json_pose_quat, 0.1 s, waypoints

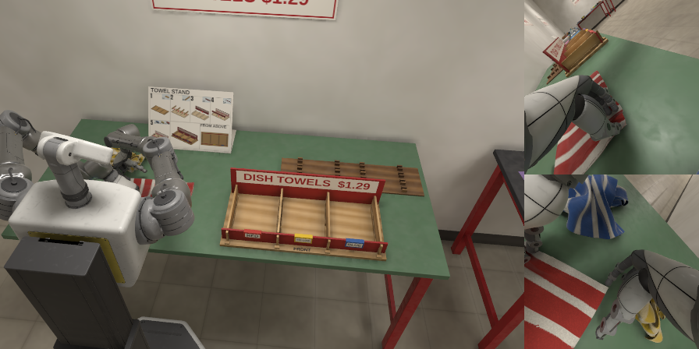R 653 168 32, 5 -34 -94, -13 93 -34, 55, tips 8 -15 131, 25 69 136, 6 43 69, -11 40 64. L 487 115 17, -1 -2 -100, 10 99 -2, 22, tips 15 -30 134, 26 -68 135, 7 -70 135, -11 -44 71. Base. Camera -633 -550 1363, 71 6 -70, 10 -99 1
{"right": {"position": [0.653, 0.168, 0.032], "rotation": [0.013, -0.070, 0.982, -0.174], "gripper": 0.055, "thumb": [0.008, -0.015, 0.131], "index": [0.025, 0.069, 0.136], "middle": [0.006, 0.043, 0.069], "ring": [-0.011, 0.040, 0.064]}, "left": {"position": [0.487, 0.115, 0.017], "rotation": [0.005, -0.052, -0.999, 0.011], "gripper": 0.022, "thumb": [0.015, -0.030, 0.134], "index": [0.026, -0.068, 0.135], "middle": [0.007, -0.070, 0.135], "ring": [-0.011, -0.044, 0.071]}, "base": [0.000, 0.000, 0.000]}

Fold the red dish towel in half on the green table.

{"right": {"position": [0.659, 0.150, 0.071], "rotation": [0.015, -0.069, 0.982, -0.174], "thumb": [0.008, -0.014, 0.132], "index": [0.025, 0.070, 0.135], "middle": [0.006, 0.044, 0.068], "ring": [-0.011, 0.041, 0.065]}, "left": {"position": [0.486, 0.116, 0.015], "rotation": [0.000, -0.051, -0.999, 0.011], "thumb": [0.015, -0.031, 0.134], "index": [0.025, -0.068, 0.135], "middle": [0.007, -0.069, 0.134], "ring": [-0.011, -0.044, 0.070]}}
